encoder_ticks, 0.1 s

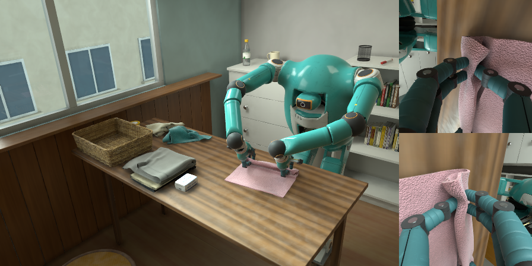R joints 104 30 -111 54 133 -97 -153, 442 -137 795, -68 -13 -72, -71 -12 69, 7, tips 0 -19 145, 12 5 148, -12 5 147. L joints 90 32 -81 65 -59 95 60, 407 46 796, -68 -13 -72, 71 13 -70, 6, tips 0 20 145, 12 -3 146, -12 -3 148. Torso joints 435. Base. Camera 1603 653 1557, -66 -64 -40, -67 74 -6
3231,2384,780,2667,3567,941,302,7,0,-19,145,12,5,148,-12,5,147,3074,2410,1131,2787,1371,3131,2726,6,0,20,145,12,-3,146,-12,-3,148,435,0,0,2048

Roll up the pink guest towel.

3238,2400,782,2701,3556,970,311,0,0,-9,141,12,-4,143,-12,-3,143,3077,2422,1128,2814,1358,3110,2740,0,0,12,142,12,3,143,-12,6,143,434,0,0,2048
